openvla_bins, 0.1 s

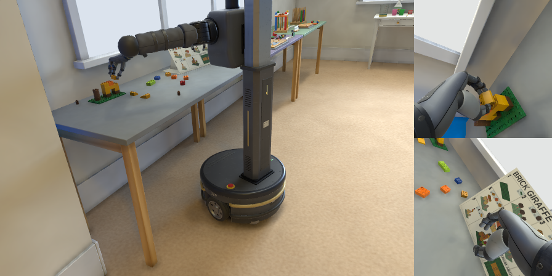R -57 -616 2075, 7 89 44, -100 5 5, 46, tips 15 16 124, 23 77 126, 6 77 125, -10 40 66, -21 40 59. L -520 -352 1690, -34 92 19, 80 39 -47, 26, tips 14 -25 124, 23 -65 125, 6 -66 125, -11 -43 56, -22 -41 51. Base. Camera 1266, -6 -89 -44

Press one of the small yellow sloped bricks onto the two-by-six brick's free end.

128 128 128 128 128 128 122 128 128 128 128 128 128 128 128 128 128 128 128 128 128 128 128 128 128 128 127 128 29 128 128 128 128 128 128 128 128 128 128 128 128 128 128 128 128 128 128
